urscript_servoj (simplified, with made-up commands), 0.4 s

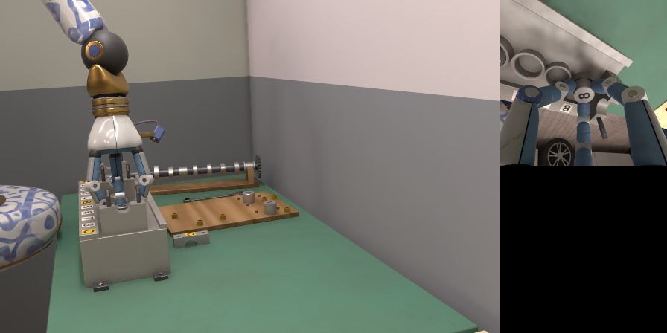R joints -19 13 -49 134 1 33 60, 342 -183 112, 0 -18 -98, 0 -98 18, 23, tips 0 -20 146, 17 10 147, -17 10 146. Torso joints 458. Base. Camera 306 -1027 353, 29 93 -22, 95 -30 -4
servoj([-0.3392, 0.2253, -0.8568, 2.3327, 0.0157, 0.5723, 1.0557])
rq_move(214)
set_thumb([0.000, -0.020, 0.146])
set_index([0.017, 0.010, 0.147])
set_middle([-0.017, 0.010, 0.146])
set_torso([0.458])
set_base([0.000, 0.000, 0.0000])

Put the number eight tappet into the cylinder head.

servoj([-0.3401, 0.2238, -0.8572, 2.3329, 0.0149, 0.5720, 1.0565])
rq_move(205)
set_thumb([0.000, -0.023, 0.147])
set_index([0.019, 0.011, 0.147])
set_middle([-0.019, 0.011, 0.147])
set_base([0.000, 0.000, 0.0001])
